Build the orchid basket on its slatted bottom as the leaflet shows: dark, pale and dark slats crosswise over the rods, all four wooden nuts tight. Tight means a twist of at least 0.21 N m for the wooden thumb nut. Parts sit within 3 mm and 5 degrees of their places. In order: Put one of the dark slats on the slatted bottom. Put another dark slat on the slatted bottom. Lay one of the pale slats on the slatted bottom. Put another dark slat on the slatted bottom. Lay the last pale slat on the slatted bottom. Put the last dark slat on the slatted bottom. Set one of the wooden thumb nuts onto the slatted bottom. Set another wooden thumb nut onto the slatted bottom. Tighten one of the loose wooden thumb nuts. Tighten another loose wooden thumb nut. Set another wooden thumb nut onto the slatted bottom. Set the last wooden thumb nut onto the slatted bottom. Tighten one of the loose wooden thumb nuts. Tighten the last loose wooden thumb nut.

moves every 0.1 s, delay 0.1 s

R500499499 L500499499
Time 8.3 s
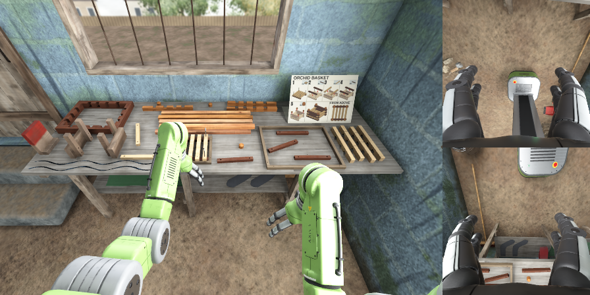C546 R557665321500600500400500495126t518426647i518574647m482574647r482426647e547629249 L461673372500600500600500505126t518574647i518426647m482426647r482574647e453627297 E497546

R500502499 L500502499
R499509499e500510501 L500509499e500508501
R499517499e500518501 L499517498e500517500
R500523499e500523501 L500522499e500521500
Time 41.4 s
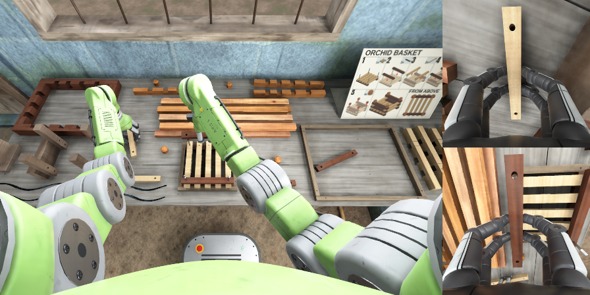C562 R486670355506600506500506400016t518485646i518516646m482516646r482485646e523615286 L398697369500600500404500473015t519512646i518481646m482483646r482514646e428625297 E500562

R501506499
R501507498
R500508498
R500507498
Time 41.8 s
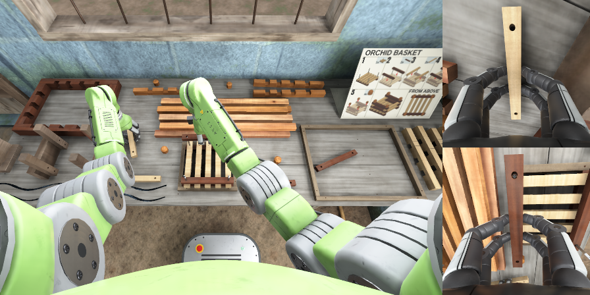C562 R485674355506600506500506400016t518485645i518516646m482516646r482485646e523616286 L398697369500600500404500473015t519512646i518481646m482483646r482514646e428625297 E500562

R500507498
R501508498
R501507499
R501505499499500502500
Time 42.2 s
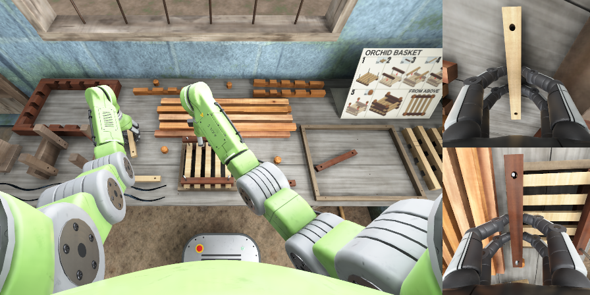C562 R485677355506600506500506400015t518484646i518516646m482516646r482485646e523618285 L398697369500600500404500473015t519512646i518481646m482483646r482514646e428625297 E500562

R502503500497500504500 Lr500466480
R502501500
hold
hold
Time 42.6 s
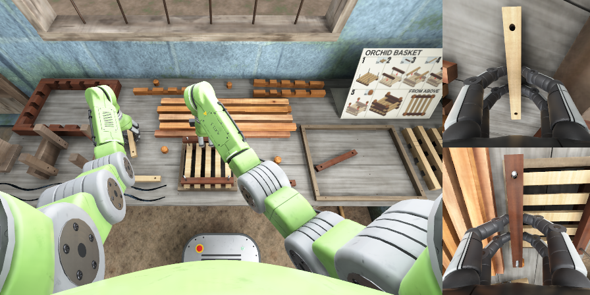C562 R485679355503600503500503400015t518484646i518516646m482516646r482485646e524618287 L398697369500600500404500473015t519512646i518481646m482483646r482514646e428625297 E500562

hold
R502510499498500501500
R503520500497500502500
R502521500
R502517500
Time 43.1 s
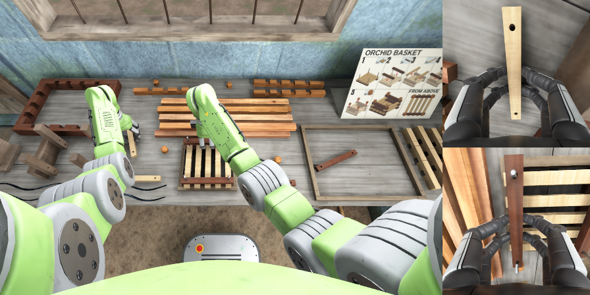C562 R486683355502600500500500400015t518484646i518516646m482516646r482485646e524619288 L398697369500600500404500473015t519512646i518481646m482483646r482514646e428625297 E500562

R501510499
hold
hold
hold
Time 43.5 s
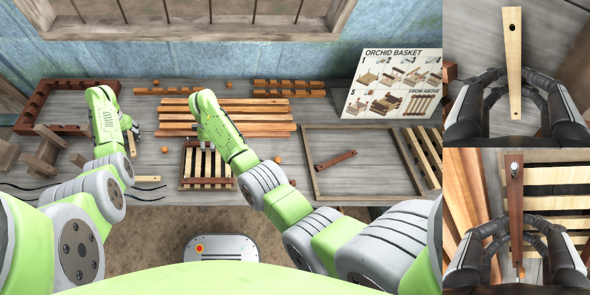C562 R486688355501600500500500400015t518485645i518516646m482516646r482485646e524620288 L398697369500600500404500473015t519512646i518481646m482483646r482514646e428625297 E500562

R501499499t500519491i500472486m500472486r500528486
R501498499t500507498i500490497m500490497r500510497 L502497499
Rt500499500i500501500m500501500r500499500 L507486496500501500500t500473484
R501498499t500499500 L514475492500503501500
R501497499t500498500i500501500m500501500r500499500 L528472484500505502500
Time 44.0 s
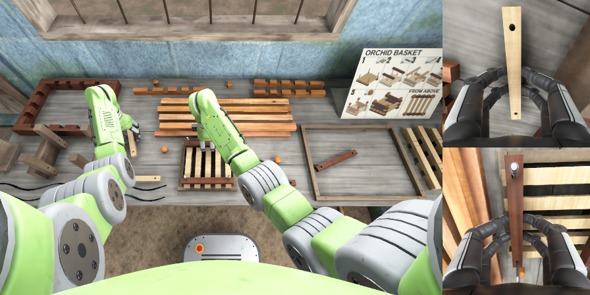C562 R486688355501600500500500400018t518483646i518517647m482517646r482483646e524620288 L399695368500600500404500473015t519512646i518481646m482483646r482514646e429626296 E500562

R503495499i500501500m500501500r500499500 L543473476499506502500
R511488499t500495500i500506500m500505500r500494500 L551477472499507502500
R522482499500499500500t500489500i500512500m500512500r500487500 L553481471499508502500
R541485500500496500500t500486500i500514500m500514500r500485500 L553483471499509503500
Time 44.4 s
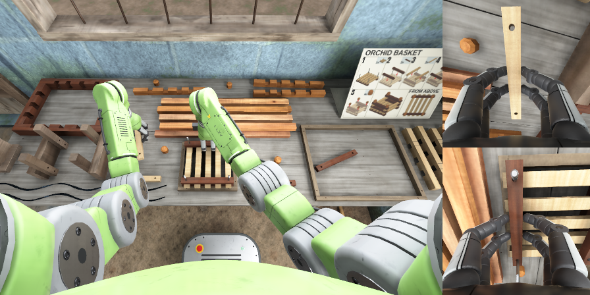C562 R489684355501600501500501400027t518479646i518522647m482521646r482479646e526620286 L418682358496600501402496483015t519512646i518480646m482483646r482514646e441636282 E500562

R557491501500495500500 L553483472498509503500
R563497500499495500500r500495500 L552483473498508502500
R562500501499495500500 L549484474498507502500
R560501501500495500500 L545486475498507502500
